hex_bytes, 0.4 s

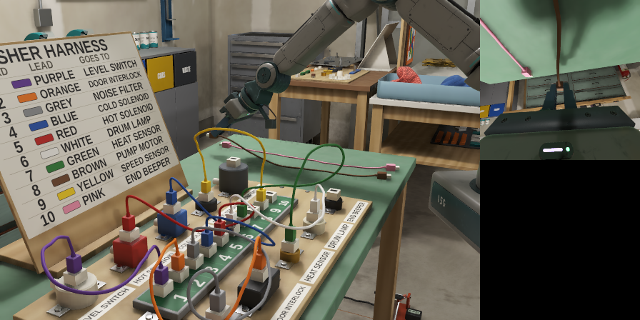R -59 349 1358, -64 70 32, -49 -5 -87, 13. Base. Camera 417, 0 30 95, 100 0 0

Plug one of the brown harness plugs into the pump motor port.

7B195B6398129D2A86FFF800800800
